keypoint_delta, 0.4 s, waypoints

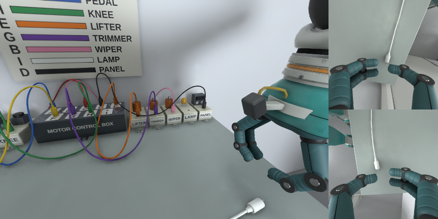R 162 183 162, -10 100 2, -27 -5 96, 23, tips 0 -20 129, 12 19 130, -12 19 130. L -507 178 -11, -2 100 -3, 42 -2 -91, 18, tips 0 18 129, 12 -17 131, -12 -17 131. Base. Head -7 25. Camera 1063, 0 42 91, 100 0 0

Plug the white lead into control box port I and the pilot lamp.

R483527480567496510552500515t500499500i500500500m500500500 L499532474456497501472495497t500500500i500500499m500499500 B500500500 E501500
